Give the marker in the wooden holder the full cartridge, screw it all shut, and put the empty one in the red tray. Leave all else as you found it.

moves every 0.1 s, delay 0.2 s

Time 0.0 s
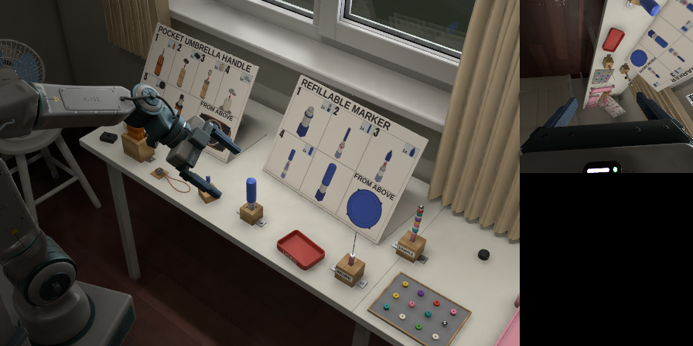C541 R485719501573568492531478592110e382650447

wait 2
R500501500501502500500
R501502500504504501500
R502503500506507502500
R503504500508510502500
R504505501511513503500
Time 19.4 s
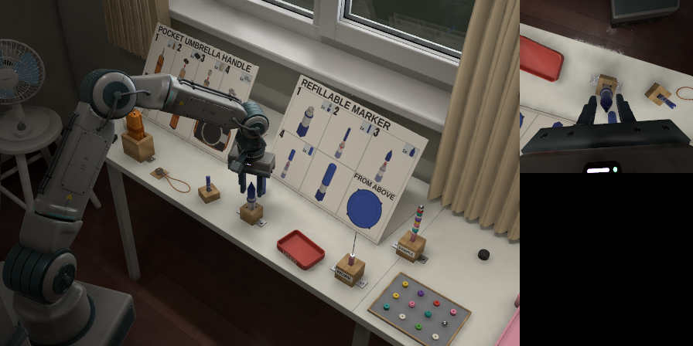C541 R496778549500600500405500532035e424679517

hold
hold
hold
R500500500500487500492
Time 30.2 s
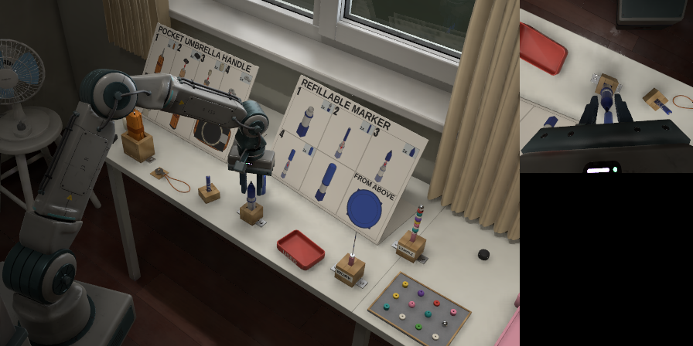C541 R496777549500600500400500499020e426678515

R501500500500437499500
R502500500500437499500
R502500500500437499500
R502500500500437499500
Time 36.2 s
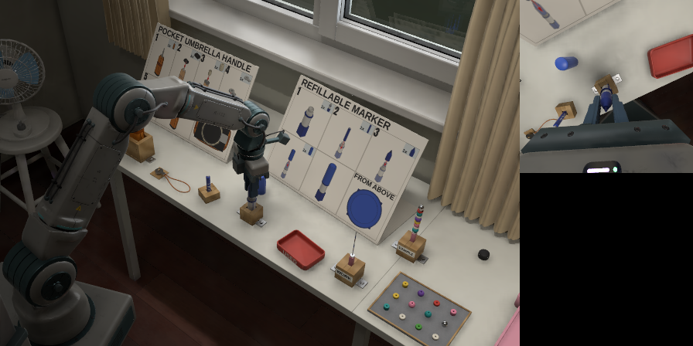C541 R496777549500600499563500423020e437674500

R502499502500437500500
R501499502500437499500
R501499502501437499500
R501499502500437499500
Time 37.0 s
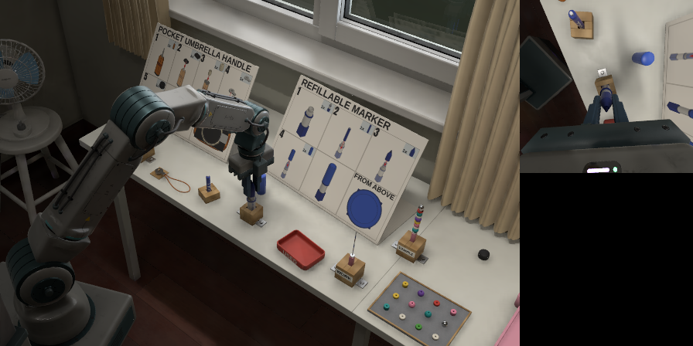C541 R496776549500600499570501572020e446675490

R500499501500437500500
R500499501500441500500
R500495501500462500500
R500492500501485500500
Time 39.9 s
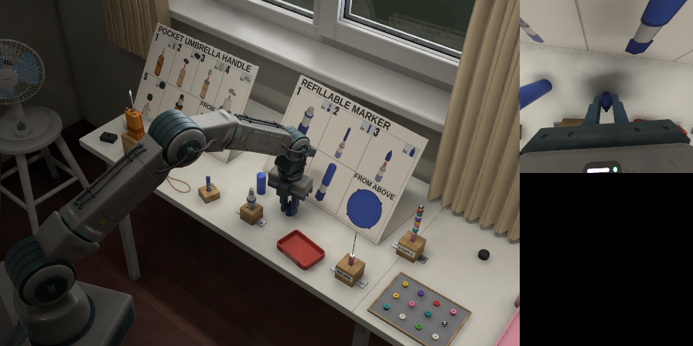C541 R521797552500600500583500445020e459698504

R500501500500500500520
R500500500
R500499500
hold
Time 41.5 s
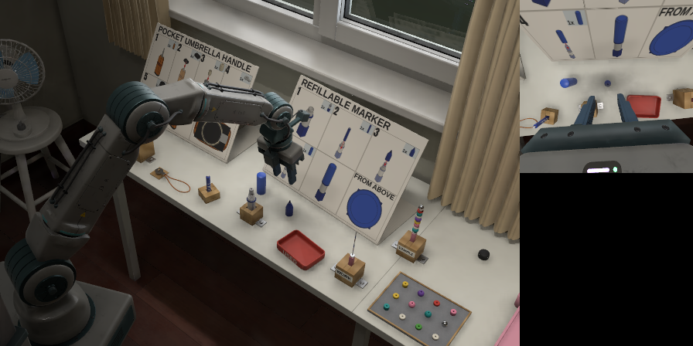C541 R514763548518597517572499431040e439670490

R474503485505505496500
R486502492
R495501497
hold
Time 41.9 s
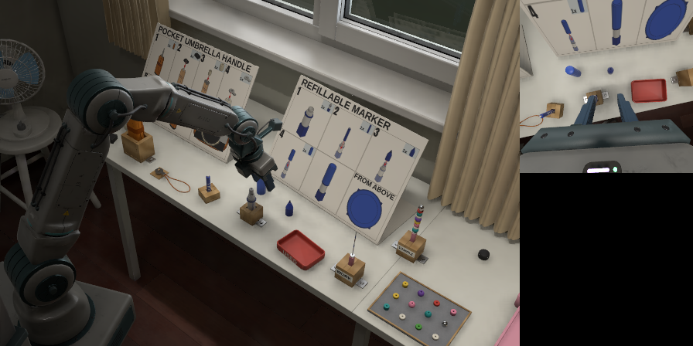C541 R503764542526594523567500426040e428661484

hold
R492505508
R484511515500500500495
R481518517
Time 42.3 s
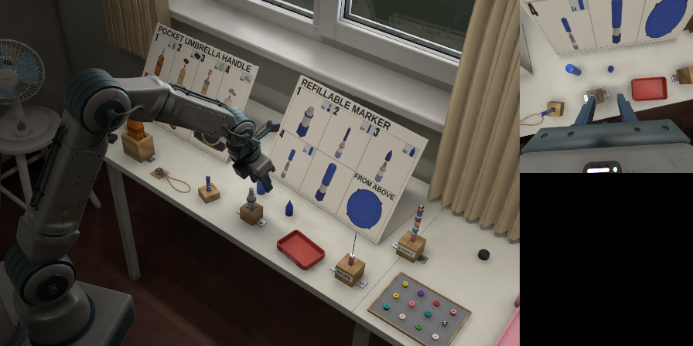C541 R503764542525594523567500426040e428661484

R484521514500500500497
R491522508
R496519504
R500512500
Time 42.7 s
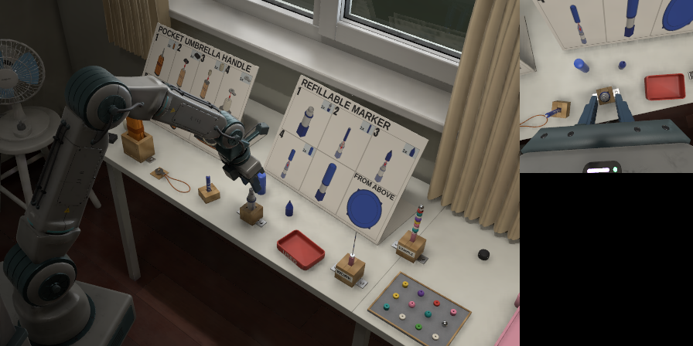C541 R496773549525594523567500426032e428663490

hold
hold
hold
R500500500500501500488
R500500500500501500477
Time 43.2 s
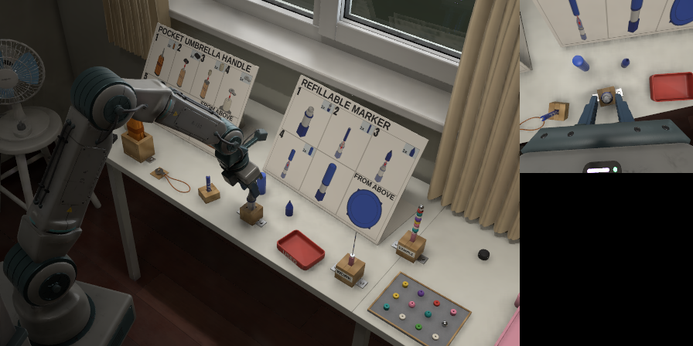C541 R496776549525594523567500426032e429664491

R500500500500500500500
R500497500500500500497
R500487500
R500474500500500500497
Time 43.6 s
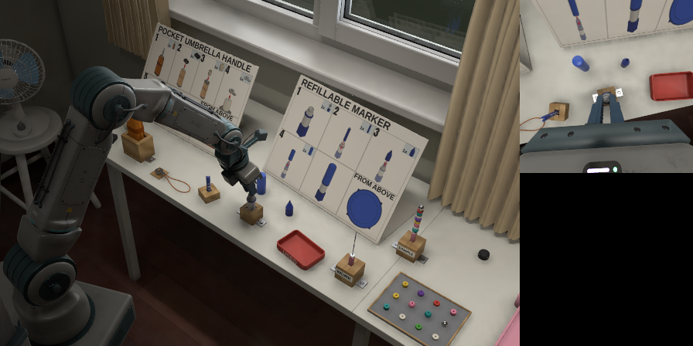C541 R496776549525594522566500425010e429664491

R500460499
R501452498500501500500
R507455493500508501500
R514464487500516501500
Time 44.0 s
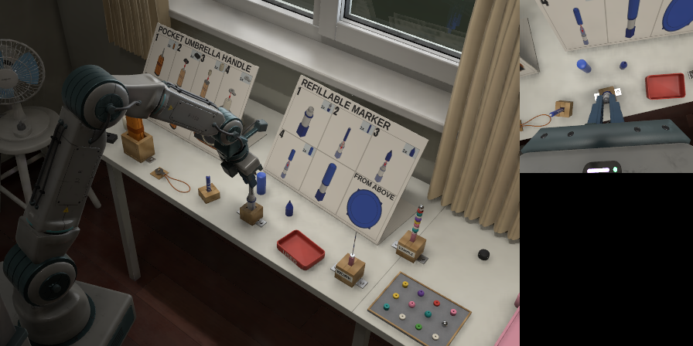C541 R496766549525594522566500425010e425661487

R520480482500522502500
R521492479500525502500
R522501478500526502500
R522504478500526502500
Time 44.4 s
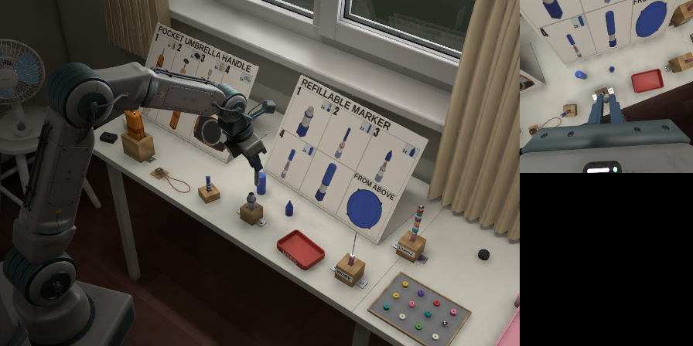C541 R502751543528595516547501412010e421659485

R522506478500527502500
R521507479500527502500
R519510480500526502500
R518512481500526502500
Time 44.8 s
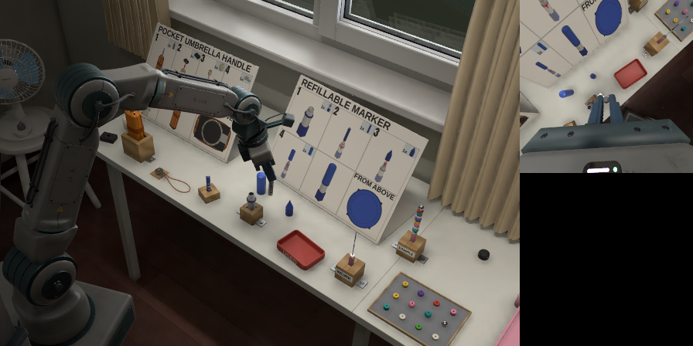C541 R511753534529595505510502401010e425662489

R516515483500526501500
R513519486500526502500
R510523488500526502500e515516515
R508527490500525502500
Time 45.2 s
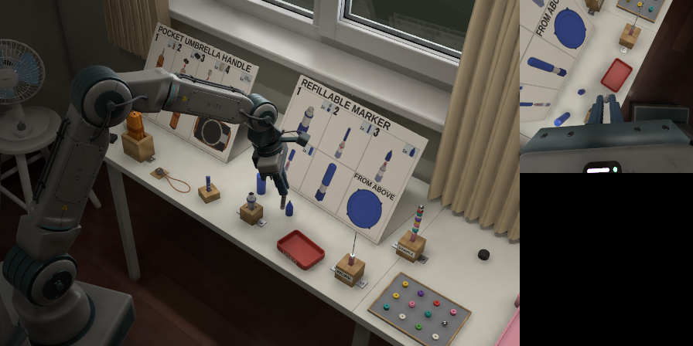C541 R517757527527596495477502403010e428665494

R505529493500523502500
R502527496500519502500
R501517498500511501500
R500506499500504500500
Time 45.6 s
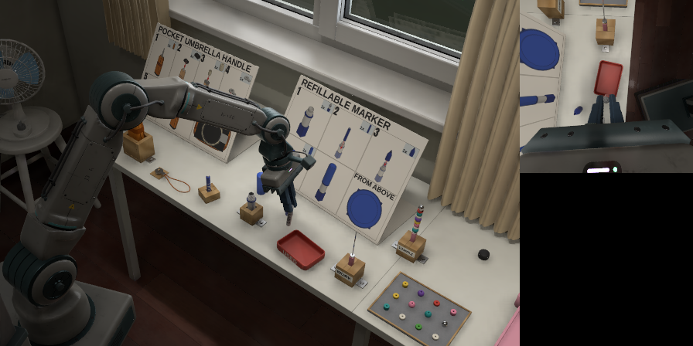C541 R520769523520597486441500419010e436674502

hold
hold
R500513501
R500525502500499500500
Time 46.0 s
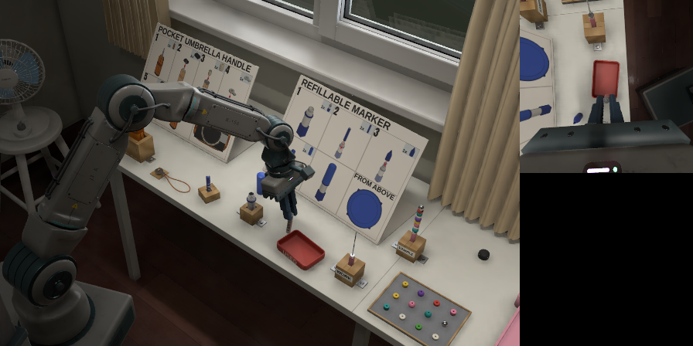C541 R521772522519597484436500423010e436675503

R500532501
R503527498
R507518493
R512510490
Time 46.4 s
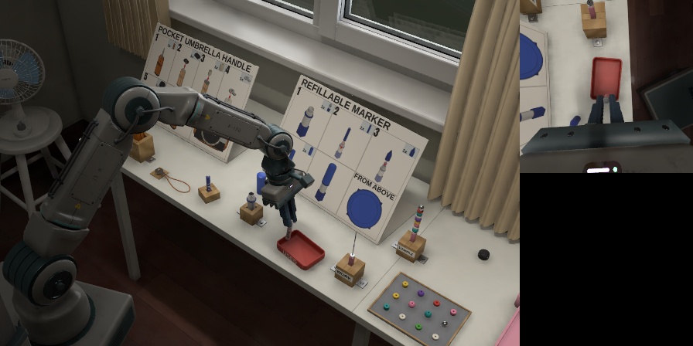C541 R521782523519597485437500422010e440679506

R514509488
R515512488
R513514490
R512516491
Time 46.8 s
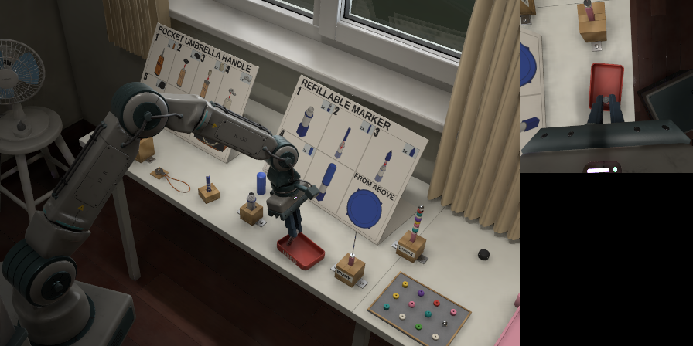C541 R525785519519597485437500423011e443681505

R510518492
R509519493
R507520495
R506518496500500499511
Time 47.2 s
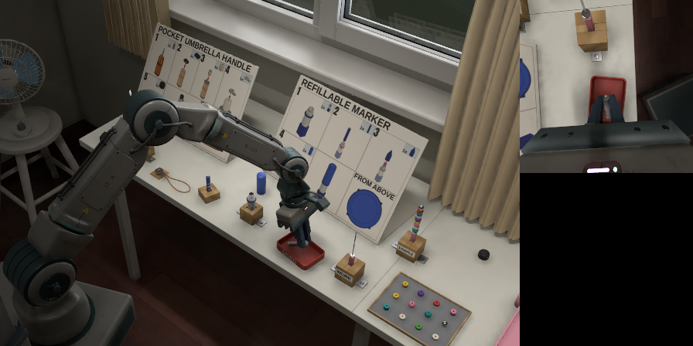C541 R530791515518597485437500422011e449686504

R503512497
hold
R500500500
hold
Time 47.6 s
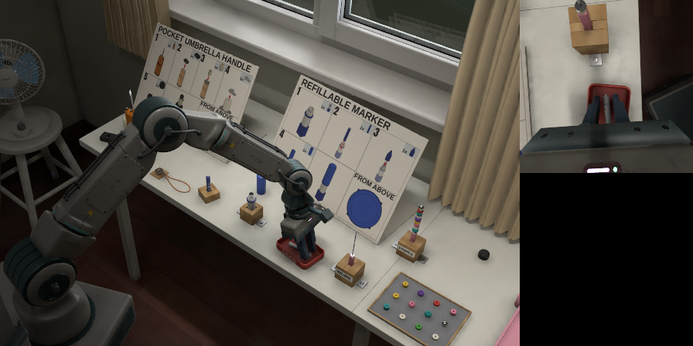C541 R532798513519597485437500422022e451689504

hold
hold
R500485500
R500470500
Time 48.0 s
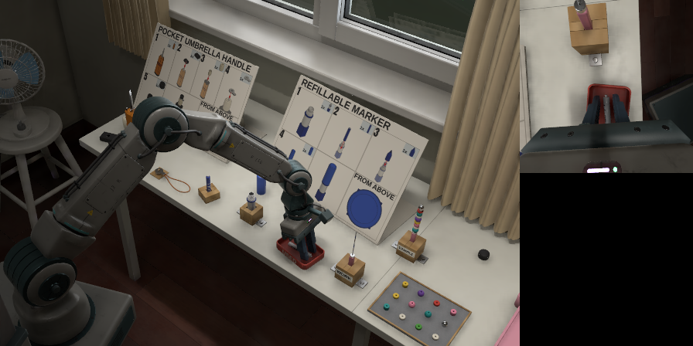C541 R532798513519597485437500422022e451689505

R500454500
R498449501500498501500
R490451509500491500500
R480459517500484499503
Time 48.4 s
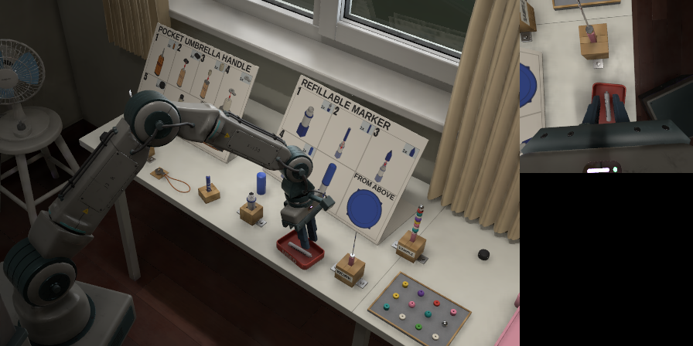C541 R532781514519597485438500422022e446682501

R472474525500477499500
R470486528500474498504
R469496529500472498500
R467498530500472498500
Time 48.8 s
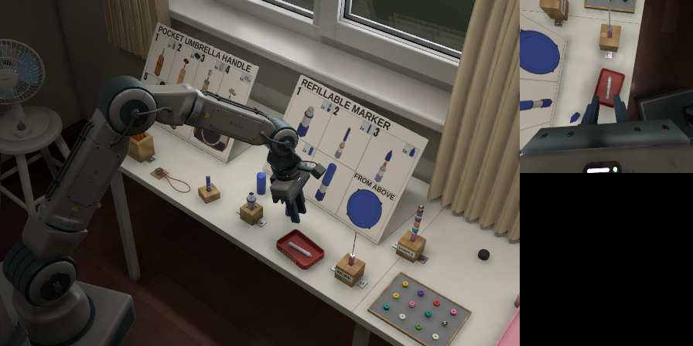C541 R524769521524597491459501409028e438673498

R467500529500472498500
R467500530500472498505
R467500530500472499500
R467500530500472499500
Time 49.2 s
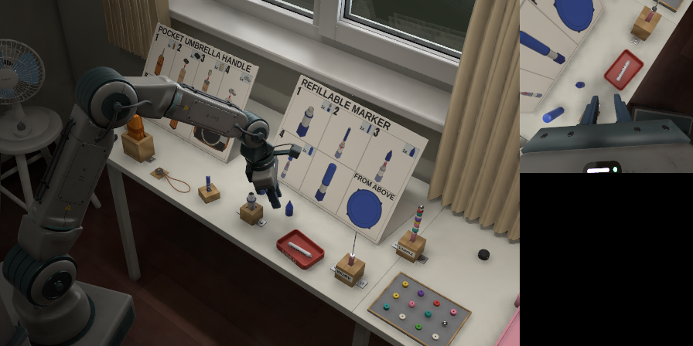C541 R509769535529596503503502400033e428666494

R467500530500472498500
R467500530500473498504
R466500530500473499500
R466500529500472499500
